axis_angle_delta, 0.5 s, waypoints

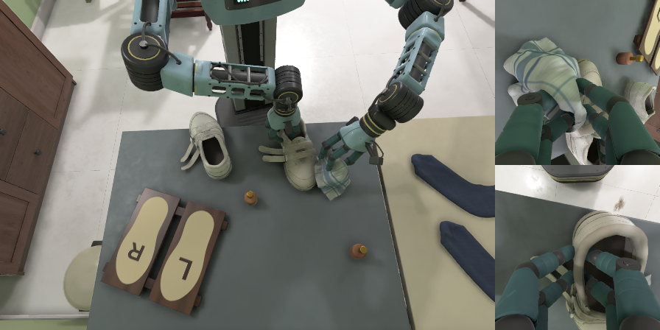R 429 -17 53, 0 0 -100, 2 100 0, 1, tips 18 -8 129, 19 8 130, -19 6 130, -19 -8 130. L 562 73 92, 12 -59 -80, -9 -81 58, 0, tips 20 4 132, 19 -10 133, -19 0 129, -19 11 134. Base. Camera 818 -168 795, -39 4 -92, 23 97 -6

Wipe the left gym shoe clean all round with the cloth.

right position: 0.0 0.0 -0.2; rotation: 0.97 -0.01 -0.26 0.1; gripper: 0.0; thumb: 0.0 2.1 -1.1; index: 0.0 -3.2 -2.4; middle: 0.0 -3.6 -3.0; ring: 0.0 3.3 -2.3
left position: -0.5 -3.2 -2.2; rotation: -0.09 -0.93 0.36 0.4; thumb: -0.2 -1.7 -0.9; index: 0.0 2.7 -1.5; middle: 0.0 1.6 -0.9; ring: 0.0 -2.9 -1.6
base: 0.0 0.0 0.0
